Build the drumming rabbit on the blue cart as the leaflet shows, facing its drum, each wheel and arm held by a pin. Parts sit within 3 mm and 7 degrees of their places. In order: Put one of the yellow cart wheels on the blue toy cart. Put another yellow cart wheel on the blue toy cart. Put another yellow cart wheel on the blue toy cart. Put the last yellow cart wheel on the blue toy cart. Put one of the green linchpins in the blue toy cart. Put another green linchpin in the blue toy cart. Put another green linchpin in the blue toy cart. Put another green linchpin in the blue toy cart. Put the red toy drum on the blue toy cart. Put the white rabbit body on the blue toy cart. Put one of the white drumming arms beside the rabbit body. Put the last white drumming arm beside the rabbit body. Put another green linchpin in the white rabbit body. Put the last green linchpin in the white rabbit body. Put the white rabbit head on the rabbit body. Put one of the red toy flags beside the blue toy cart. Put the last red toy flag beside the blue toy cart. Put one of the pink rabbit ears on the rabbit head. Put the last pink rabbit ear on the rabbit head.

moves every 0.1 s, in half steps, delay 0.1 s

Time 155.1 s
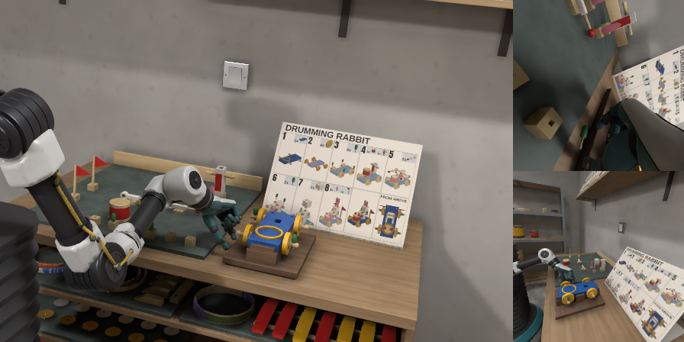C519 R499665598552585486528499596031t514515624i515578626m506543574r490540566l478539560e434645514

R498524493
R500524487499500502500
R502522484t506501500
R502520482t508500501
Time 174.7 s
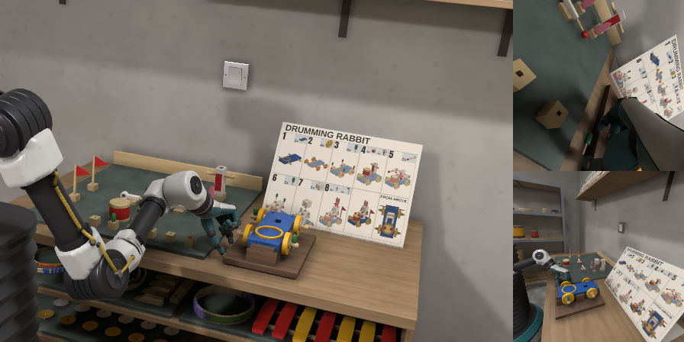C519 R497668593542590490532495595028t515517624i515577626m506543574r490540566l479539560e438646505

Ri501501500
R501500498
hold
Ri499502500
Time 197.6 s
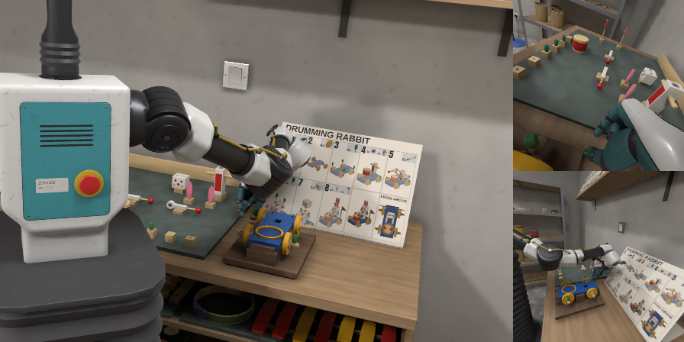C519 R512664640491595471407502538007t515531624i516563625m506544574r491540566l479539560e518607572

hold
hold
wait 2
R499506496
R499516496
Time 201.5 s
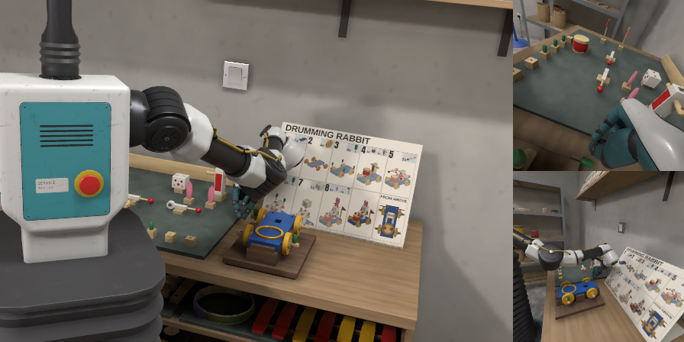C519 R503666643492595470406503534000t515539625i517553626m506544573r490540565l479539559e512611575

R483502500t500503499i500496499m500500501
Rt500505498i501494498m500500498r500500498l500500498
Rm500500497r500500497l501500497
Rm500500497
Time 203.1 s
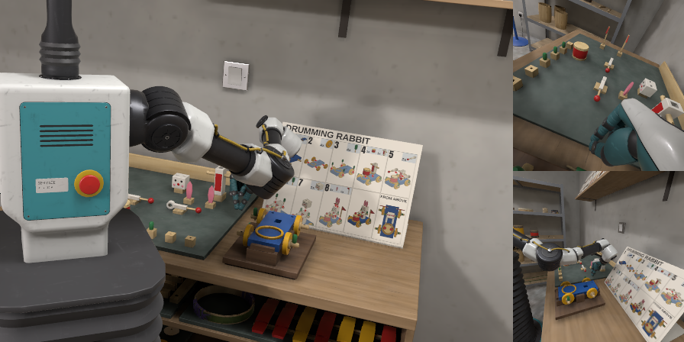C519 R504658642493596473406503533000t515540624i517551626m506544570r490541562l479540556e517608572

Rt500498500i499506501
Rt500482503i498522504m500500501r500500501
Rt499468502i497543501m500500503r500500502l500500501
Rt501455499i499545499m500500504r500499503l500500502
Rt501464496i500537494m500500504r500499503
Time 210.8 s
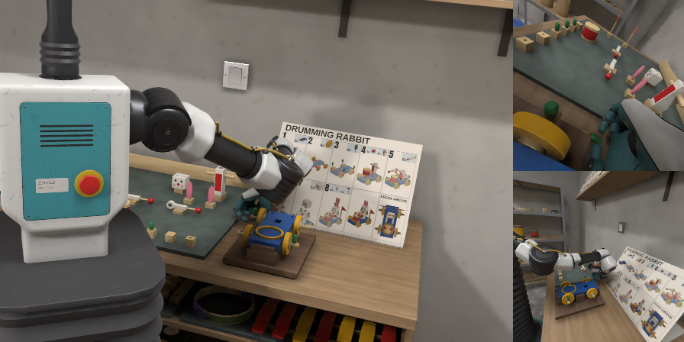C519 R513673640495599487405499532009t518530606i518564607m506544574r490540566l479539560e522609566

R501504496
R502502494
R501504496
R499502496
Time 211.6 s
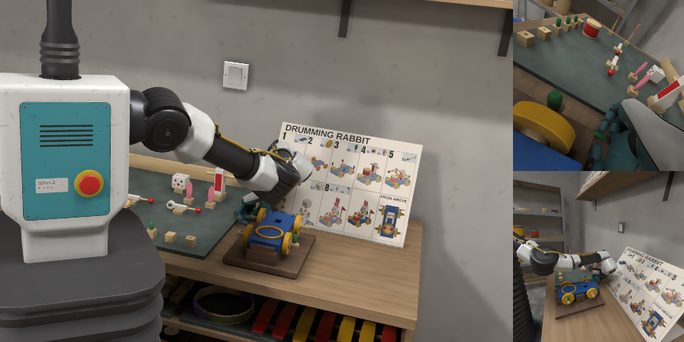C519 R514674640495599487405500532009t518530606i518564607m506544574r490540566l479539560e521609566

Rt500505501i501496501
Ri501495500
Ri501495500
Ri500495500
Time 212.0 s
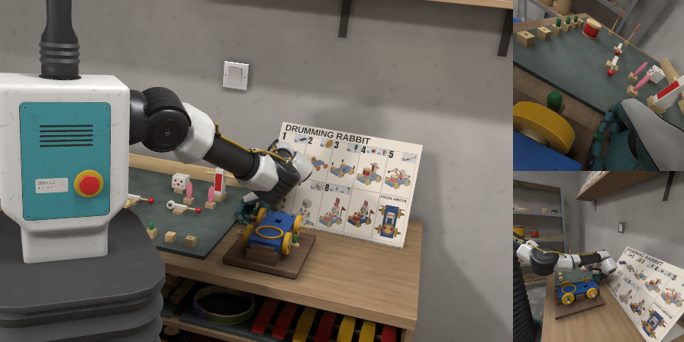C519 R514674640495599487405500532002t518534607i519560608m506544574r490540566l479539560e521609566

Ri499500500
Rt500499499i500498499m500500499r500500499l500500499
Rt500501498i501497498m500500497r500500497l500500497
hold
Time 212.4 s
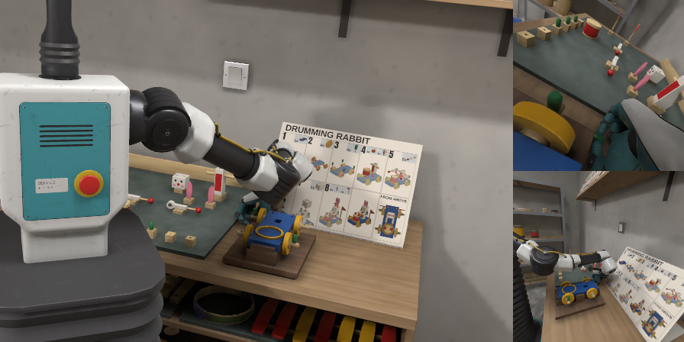C519 R514675640495599487405500532002t518534606i519558607m506544572r490540564l479539558e521609566

Rt500503499i501496499m500500497r500500497
Rm500500497r500500497l501501497
Ri500496499m500500497r500500497
Rt500503499m500500497r500500497
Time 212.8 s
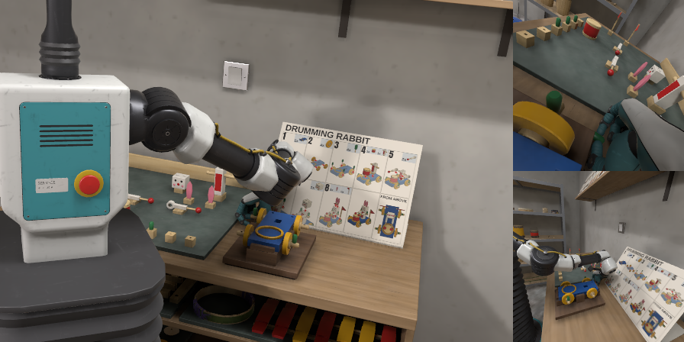C519 R514674640495599487405500532001t518534606i519557608m506544569r490540561l479540555e521609566

Rm500500497r500501497l500500498
R499496497m500500497
R497492497
R497486497m500501498r499501499l500501499
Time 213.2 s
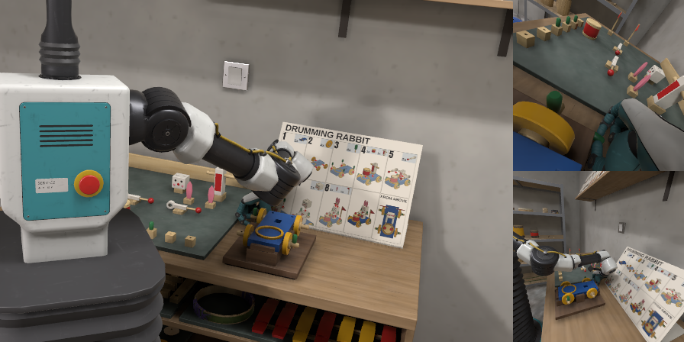C519 R514674640495599487405500532001t518534606i518557608m506544566r491541558l479540553e521609566

R495480496
R494478498
R494480498
R496480499
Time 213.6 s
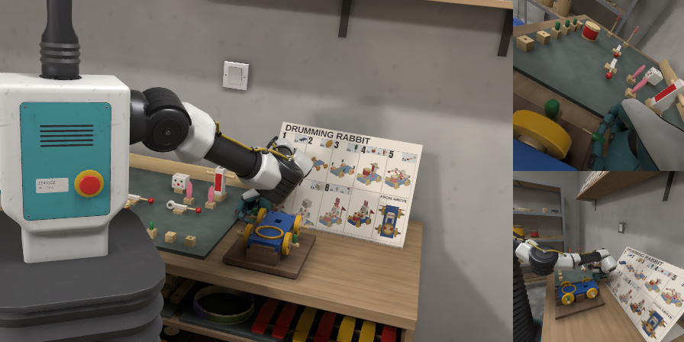C519 R513671640495599487405500532001t518534606i518557608m506545565r490541558l478541552e523608565

R497480497
R496482499
hold
R497492497
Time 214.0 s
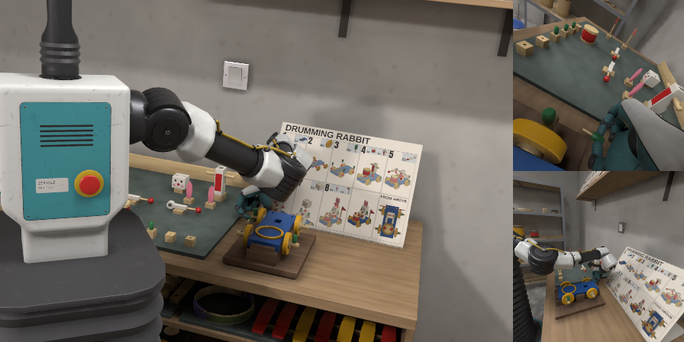C519 R513669640495599487405500532001t518534606i518557608m506545565r490541558l478541552e524606565

hold
hold
R499490497498500489500
R499482497493500478500
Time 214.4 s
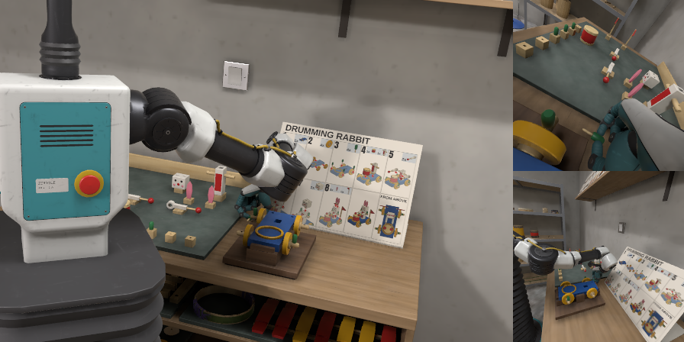C519 R513668640497599486405502532001t518534606i518557608m506545565r490541558l478541552e524606565

R498474499489500466500
R498472499486502461500
R499470497487502459500
R501470496489502458500
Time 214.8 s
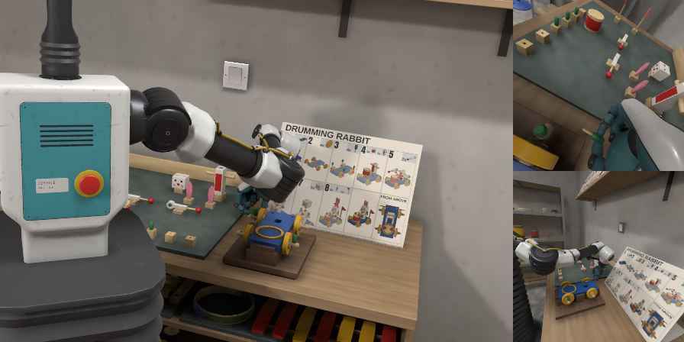C519 R514664640521595478409527531001t518534606i518557608m506545564r490541558l478541552e522608566

R502470494491502459500
R502470494494502457500
R503470491498504457500
R502470488503504456500
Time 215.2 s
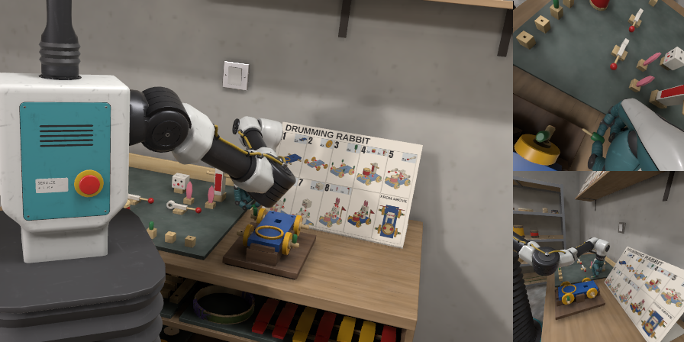C519 R516657639549583474423555532001t518534606i518557608m506545564r490541558l478541552e517613568

R503468484505504457500
R502468482508504458500
R501468479512506460500
R500470477514506460500
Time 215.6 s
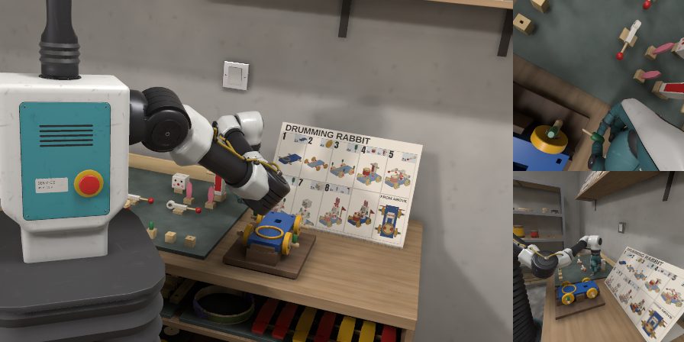C519 R517652636567570477439570538001t518534606i518557608m506545564r490541558l478541552e516617565

R498470476518506462500
R495470477520506462500
R493468478523508466500
R489470477526508469500
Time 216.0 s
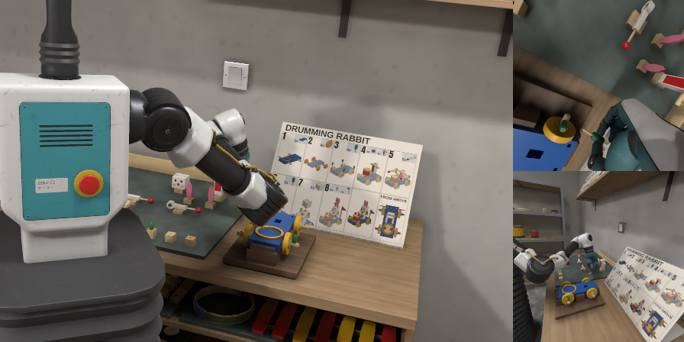C519 R517646632582555481460577550001t518534606i518557608m506545564r490541558l478541552e514622561

R487470476528508470500
R484470473530506470500
R482472472532508471500
R484476469533508473500
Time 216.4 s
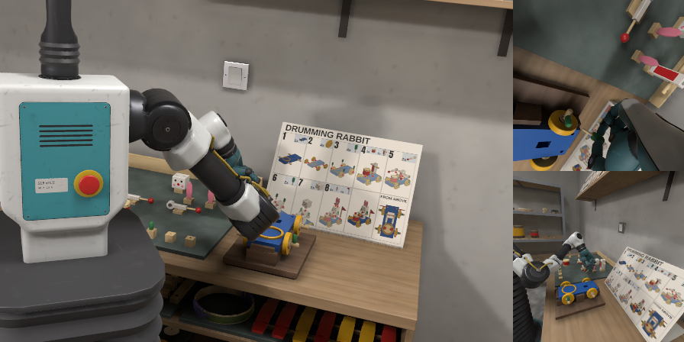C519 R515640628590541487477571567001t518534606i518557608m506545564r490541558l478541552e509630555

R484484460536508477500
R486492450536506477500
R487502440537506479500
R489508437538506482500
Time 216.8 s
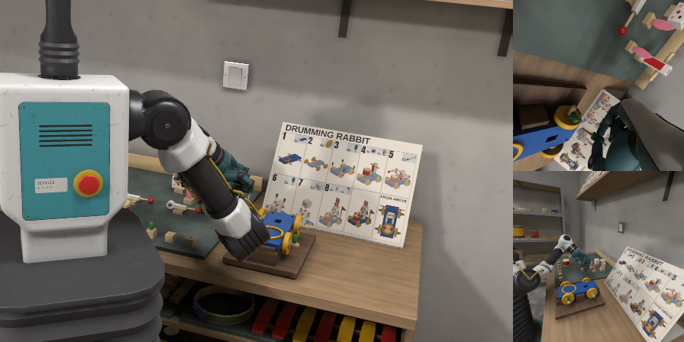C519 R513638619595530491490554583001t518534606i518557608m506545564r490541558l478541552e506638543

R489512435538506482500
R490514433538508482500
R489512430538508482500
R488512432538506482500
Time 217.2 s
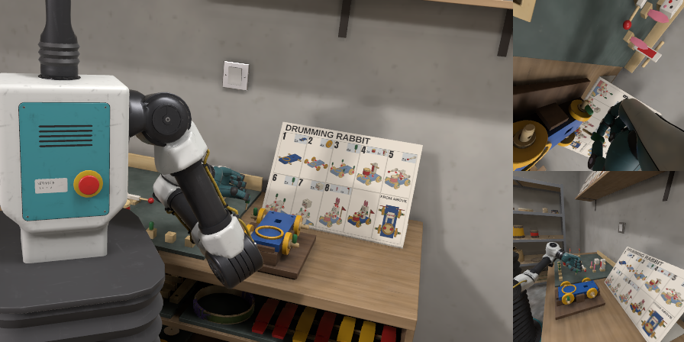C519 R511640606597521494499531595001t518534606i518557608m506545564r490541558l478541552e501643523

R490514433538506482500
R491516437536506483500
R492520450527506489500
R495522466519504494500
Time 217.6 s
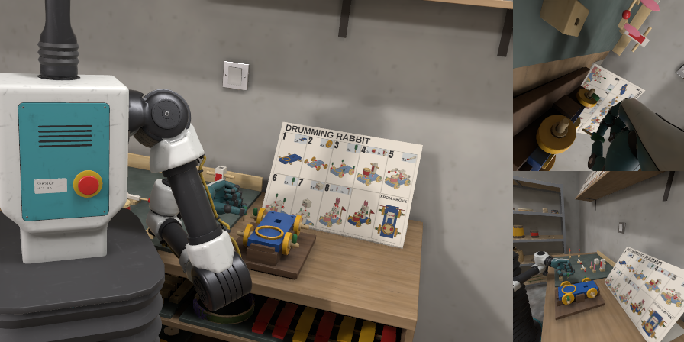C519 R510643594599513494505507600001t518534606i518557608m506545564r490541558l478541552e496643505

R497516484511502498500
hold
hold
hold
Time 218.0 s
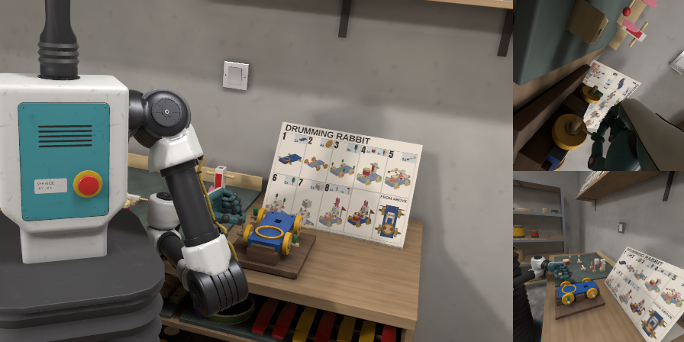C519 R510646592599512494506502600001t518534606i518557608m506545564r490541558l478541552e496643502

hold
hold
R497498501
R497500503
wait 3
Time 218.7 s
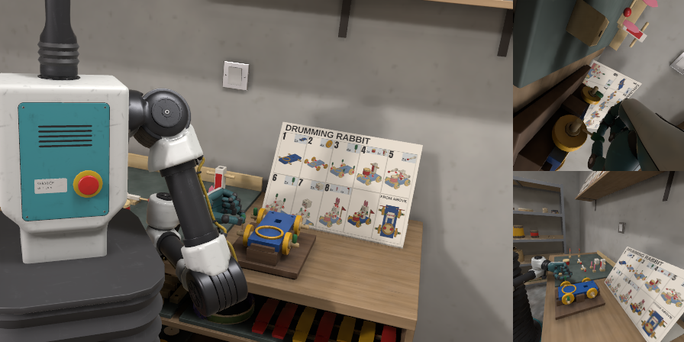C519 R510646592599512494506502600001t518534606i518557608m506545564r490541558l478541552e496643502

R499498502499500502500
R500500500499498504500
R498502499499498504500
R498504499499498504500
R497504501
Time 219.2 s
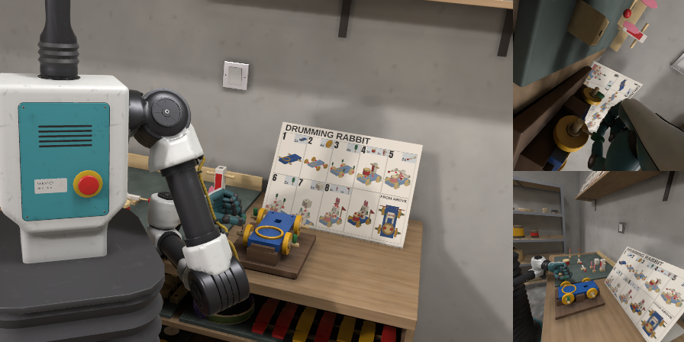C519 R510647592599515495505503600001t518534606i518557608m506545564r490541558l478541552e496643502

R497504501
R497504501
R497504501
hold
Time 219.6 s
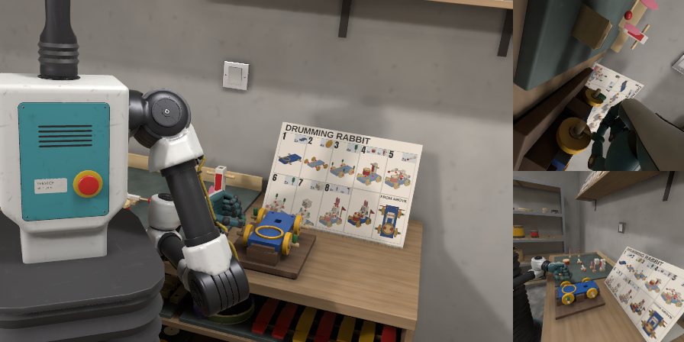C519 R510648592599515495505503600001t518534606i518557608m506545564r490541558l478541552e496643501

hold
hold
Rt501502499i501496497r500501499
R497500501
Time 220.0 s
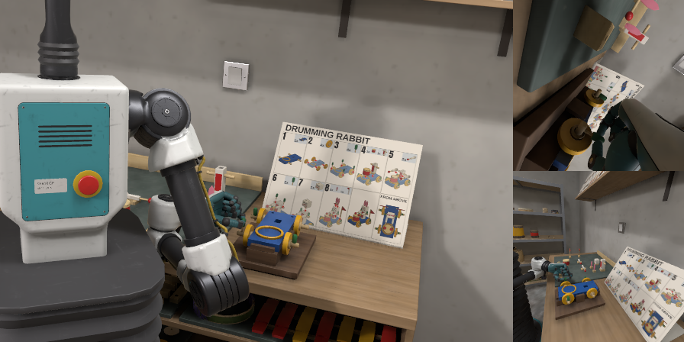C519 R510649592599515495505503600001t518534606i519557608m506545564r490541558l478541552e496643501

R498504499
R498506499
R498506499
R497506501
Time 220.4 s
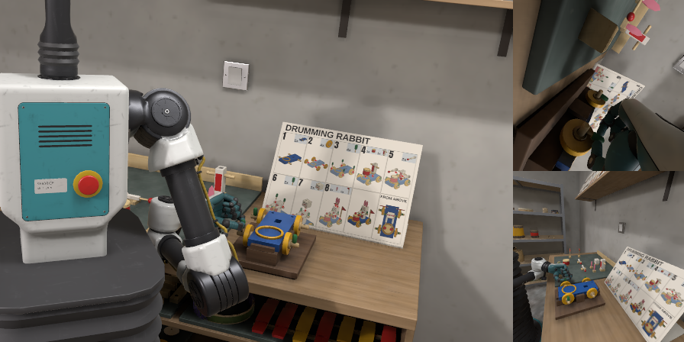C519 R510650592599515495505503600001t518534606i519556607m506545564r490542557l478541552e496643501

R497506501
hold
hold
hold
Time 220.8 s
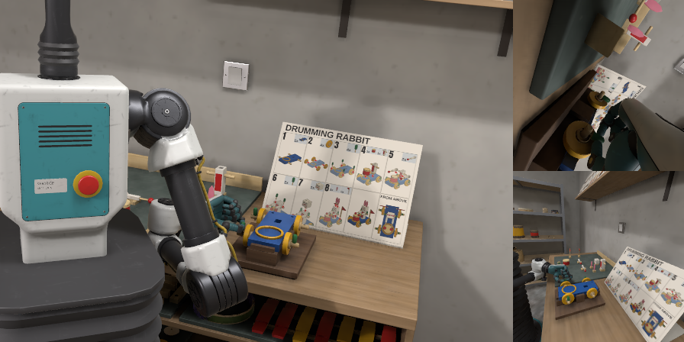C519 R510651592599515495505503600001t518534606i519556607m506545564r490542557l478541552e496643501

R497500501
R496504501
R496506501
R497504501
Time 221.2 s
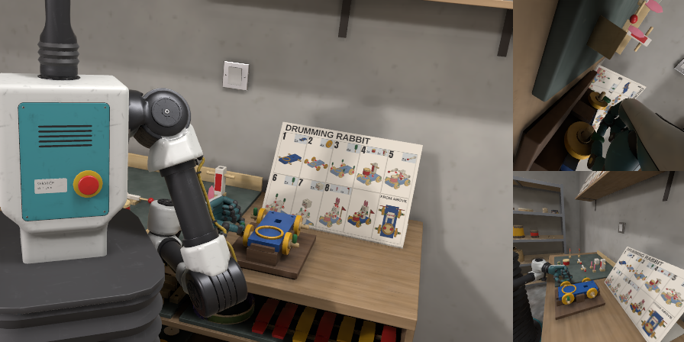C519 R510652592599515495505503600001t518534606i519556607m506545564r490542557l478541552e495643501

hold
R497500501
Ri500497499
hold
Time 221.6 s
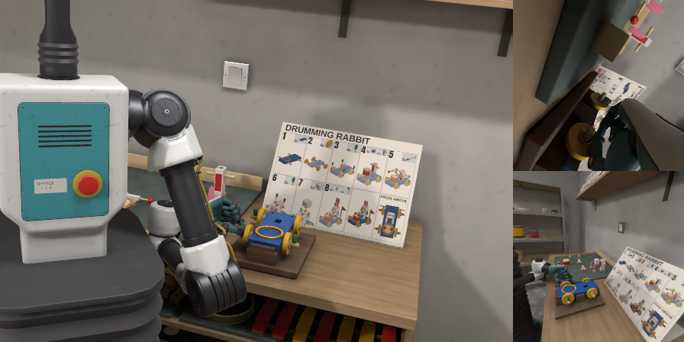C519 R510652592599515495505503600001t518534606i519556607m506545564r490542557l478541552e495643501

hold
Ri500498499
Rt500501500i500499500
Rt500498500i500502500
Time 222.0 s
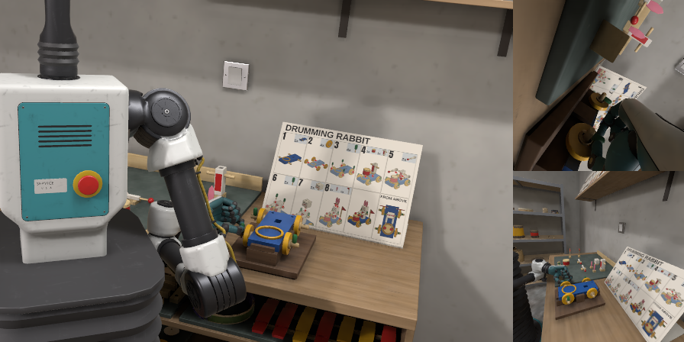C519 R510652592599515495505503600002t518534606i519557607m506545564r490542557l478541552e495643501

Rt500496501i500504500
Rt500495500
Rt500497500i499504500m500500501r500500501l500500501
R497496501t500500499i499503500m500499505r500499504l500498503
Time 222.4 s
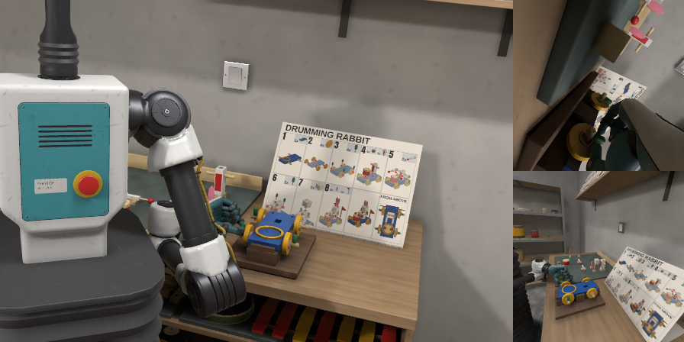C519 R510653592599515495505503600009t518529606i518561607m506545565r490542557l478541552e495643501

Rt500501500m500499507l501497503
Rm500499507l501498503
Rm500500505r500500502l501499502
Rm500500502r500500502
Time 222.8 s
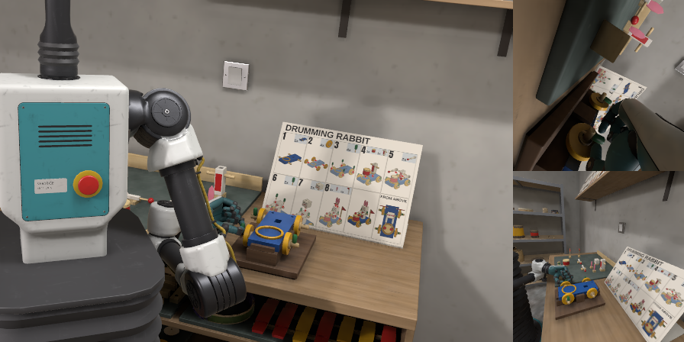C519 R510652592599515495505503600008t518530606i518563607m506543573r490541562l479538556e495643501

Rm500500502r500500502l500500502
Rr500500502
Rr500500502
R497496497r500500502l500500501
R496496492l500501501
R496496492
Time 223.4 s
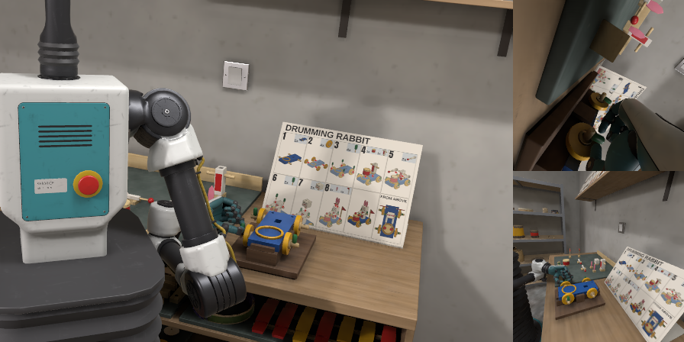C519 R510652591599515495505503600008t518530606i518563607m506543574r490541565l478538559e495643500

R496498494r500499501
R497498497
hold
hold
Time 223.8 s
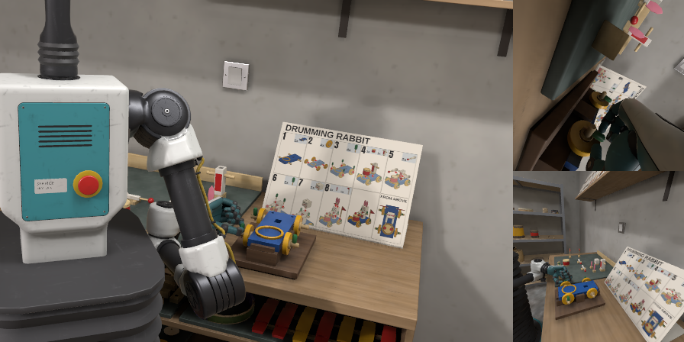C519 R509652591599515495505503600008t518530606i518563607m506543574r490540566l478539559e495643499

hold
hold
hold
hold
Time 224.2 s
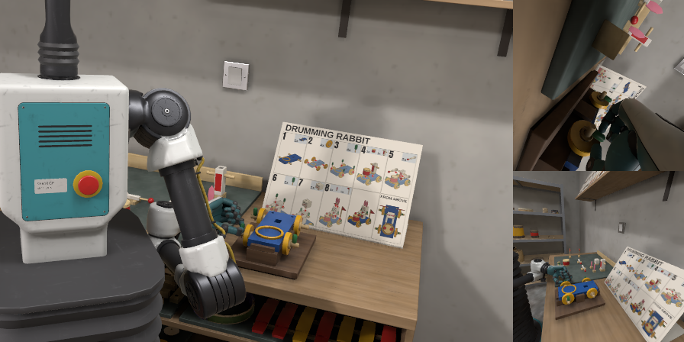C519 R509652591599515495505503600008t518530606i518563607m506543574r490540566l478539559e495643499

hold
R496496499
hold
hold
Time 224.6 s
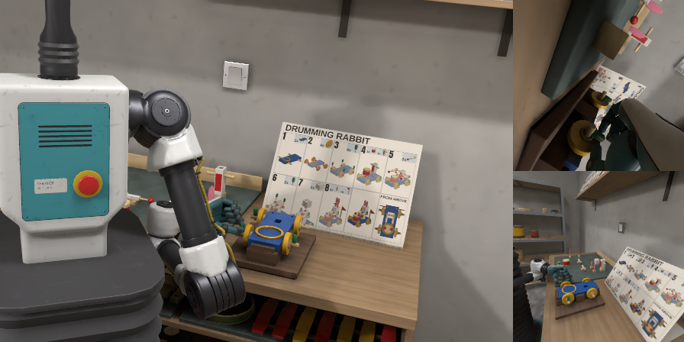C519 R509652590599515495505503600008t518530606i518563607m506543574r490540566l478539559e495643499

hold
hold
R497482503
R495466509
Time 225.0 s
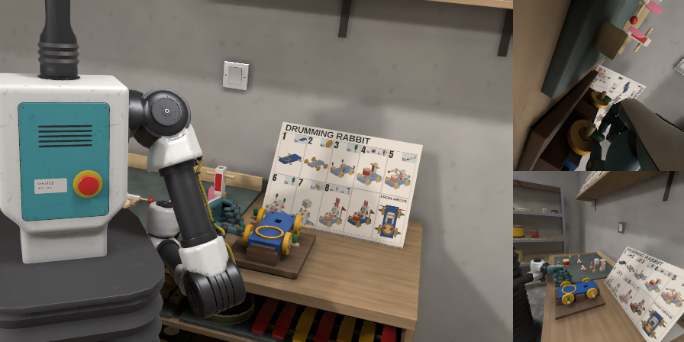C519 R509651590599515495505503600008t518530606i518563607m506543574r490540566l478539559e495643499

R487456523496496505500
R479460535489492513500
R470472553484488522500
R464484566480484527500
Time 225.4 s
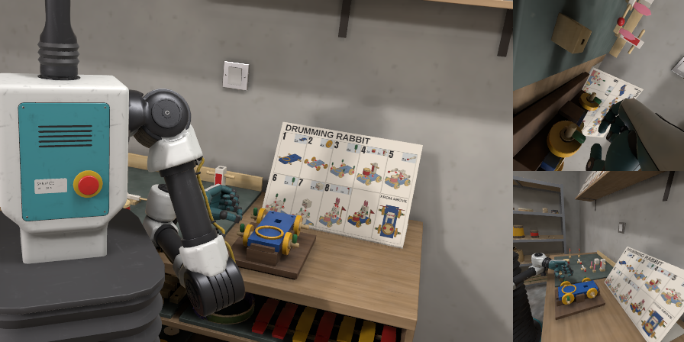C519 R506645597597523498500510600008t518530606i518563607m506543574r490540566l478539559e493645506

R461492573477482528500
R461492573477482528500
R461492573477482530500
R461492573477482530500
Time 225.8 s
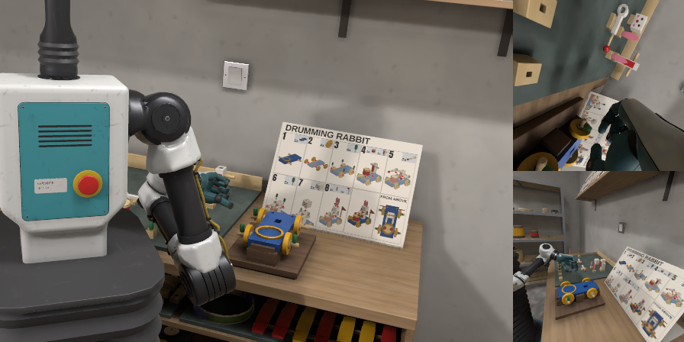C519 R498644613590544505483525595008t518530606i518563607m506543574r490540566l478539559e489648523

R461492567477482530500
R459492562477480530500
R456494552479478529500
R453494543479476529500
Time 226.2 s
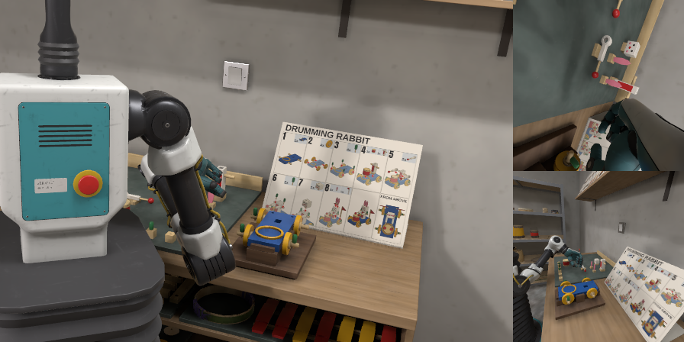C519 R491644624580559508467534588008t518530606i518563607m506543574r490540566l478539559e489646541

R451494531480476527500
R448492526480474527500
R446494519480472525500
R446496515482472526500
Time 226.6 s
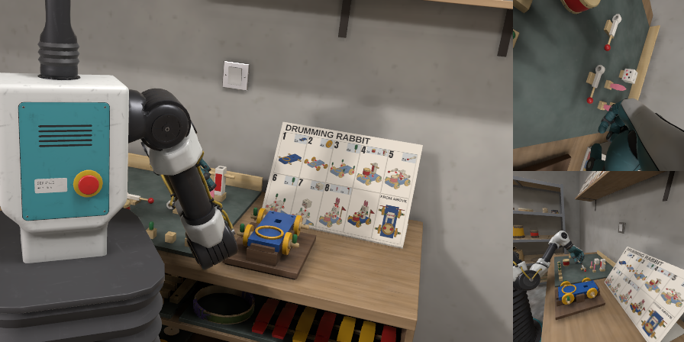C519 R481644630567573511446538576008t518530606i518563607m506543574r490540566l478539559e490643551

R443496510483470524500
R442496509483470524500
R441494504483470524500
R442496501483470524500
